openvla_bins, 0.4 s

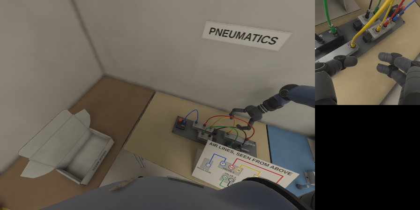R 563 127 899, -59 54 60, -41 -84 36, 44, tips 0 -34 159, 15 33 160, -15 33 160. Base. Camera 923, -1 -60 -80

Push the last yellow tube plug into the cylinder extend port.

133 78 85 120 162 136 77 128 128 128 128 128 128 128 128 128 128 128 128
